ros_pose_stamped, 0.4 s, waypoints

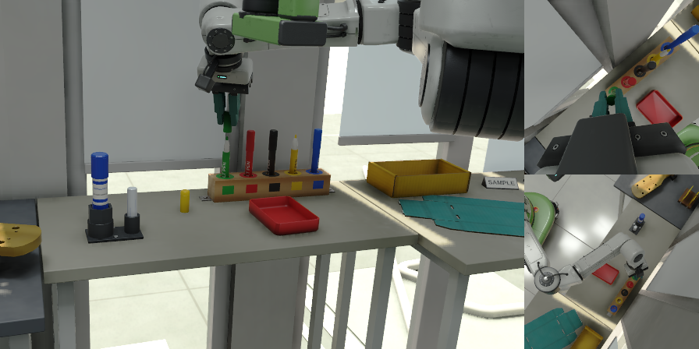R 950 -25 169, 33 -27 -91, -62 -79 0, 16. Camera -99 500 420, 83 -48 -30, -48 -87 7
pose: {position: {x: 0.9499, y: -0.0246, z: 0.1693}, orientation: {x: 0.922, y: -0.320, z: 0.204, w: 0.073}}
gripper: {position: 0.0159}

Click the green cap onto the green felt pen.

pose: {position: {x: 0.9490, y: -0.0239, z: 0.1430}, orientation: {x: 0.924, y: -0.316, z: 0.202, w: 0.069}}
gripper: {position: 0.0000}
